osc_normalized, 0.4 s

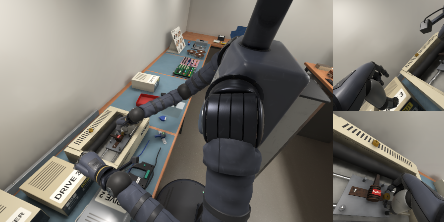R 523 -26 60, 0 0 -100, 96 -28 0, 5, tips 13 33 124, 17 61 126, 7 44 70, -10 41 63, -21 41 57. L 487 262 180, 57 -6 -82, -78 26 -56, 40, tips 15 -9 124, 15 -84 126, 6 -44 74, -10 -40 66, -22 -39 60. Base. Camera 130 491 764, 21 -74 -63, -93 -35 10

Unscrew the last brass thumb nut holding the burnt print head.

[0.000, 0.000, 0.000, 0.000, 0.000, 0.000, 1.00, -0.003, 0.014, 0.003, 0.012, -0.015, 0.000, 0.000, 0.000, 0.000, 0.000, 0.000, 0.000, 0.000, 0.000, 0.000, 0.000, 0.000, 0.000, 0.000, 0.000, 0.000, 0.18, 0.000, 0.000, 0.000, 0.000, 0.000, 0.000, 0.000, 0.000, 0.000, 0.000, 0.000, 0.000, 0.000, 0.000, 0.000, 0.000, 0.000, 0.000]
